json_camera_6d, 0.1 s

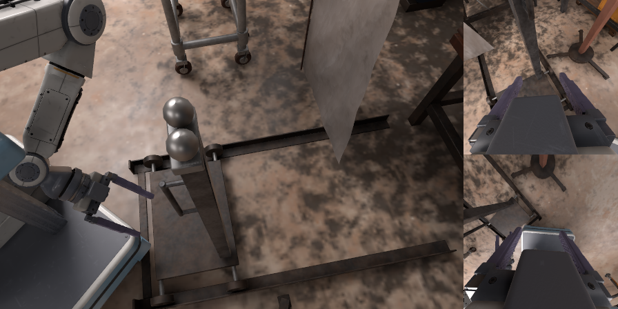R -202 244 361, 5 46 88, -57 74 -35, 80. L -207 135 728, 73 46 51, -23 87 -44, 80. Camera 1186, -5 -46 -88
{"right": {"position": [-0.202, 0.244, 0.361], "rotation": [0.819, 0.488, -0.303, -0.572, 0.740, -0.354], "gripper": 0.080}, "left": {"position": [-0.207, 0.135, 0.728], "rotation": [0.646, -0.199, -0.737, -0.233, 0.868, -0.439], "gripper": 0.080}}

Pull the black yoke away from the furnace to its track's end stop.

{"done": true}
